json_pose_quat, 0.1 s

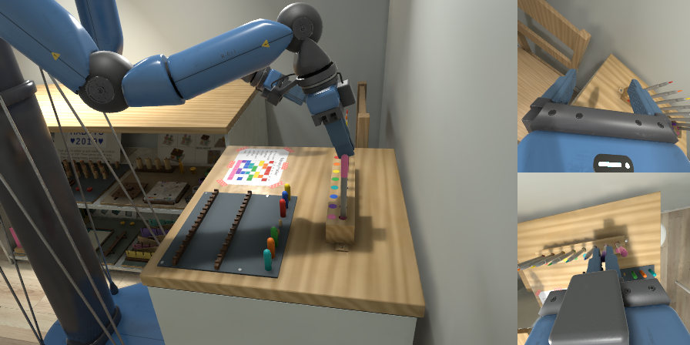R 666 -45 974, 34 0 -94, 0 -100 0, 11. L 551 309 950, 82 18 -54, 38 -88 29, 94. Base. Camera 676 -674 1273, -24 85 -48, 97 22 -9
{"right": {"position": [0.666, -0.045, 0.974], "rotation": [0.001, -0.985, 0.000, -0.174], "gripper": 0.011}, "left": {"position": [0.551, 0.309, 0.950], "rotation": [0.033, 0.843, 0.246, 0.477], "gripper": 0.094}, "base": [0.000, 0.000, 0.000]}

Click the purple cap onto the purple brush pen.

{"right": {"position": [0.666, -0.045, 0.973], "gripper": 0.000}}
